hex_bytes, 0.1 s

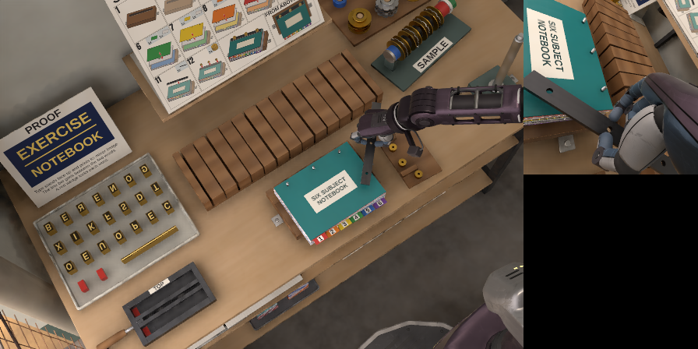R 126 1317 604, 0 100 0, -98 0 20, 8, tips 14 24 90, 15 53 91, 5 38 53, -9 36 47, -18 35 43. Base. Camera 1413, -8 92 38, 100 9 0

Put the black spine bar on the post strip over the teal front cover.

8528777FF8047FF8E0FFF800800800800800800800800800800800800800800800800800800
